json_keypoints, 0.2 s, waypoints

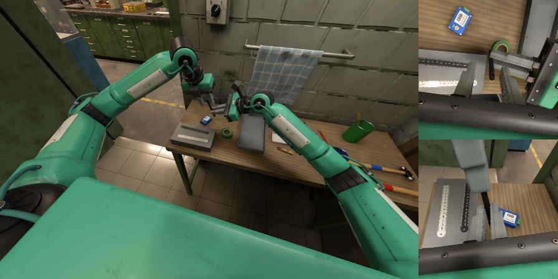R 603 136 951, 11 87 -49, 97 2 26, 7. L 589 165 1001, 26 -25 -93, -4 -97 25, 36. Base. Camera 128 22 1359, 60 17 -78, 28 -96 0
{"right": {"points": [590.1, 31.9, 1009.2, 590.0, 135.5, 947.2, 616.5, 136.1, 954.2]}, "left": {"points": [557.6, 195.2, 1112.4, 588.2, 138.1, 1007.6, 590.2, 191.9, 993.6]}, "base": [0.0, 0.0, 0.000]}

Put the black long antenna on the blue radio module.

{"right": {"points": [590.2, 32.0, 1009.4, 593.6, 135.7, 948.3, 612.9, 136.2, 953.4]}, "left": {"points": [557.7, 194.0, 1112.8, 588.3, 136.8, 1008.0, 590.3, 190.6, 994.0]}}
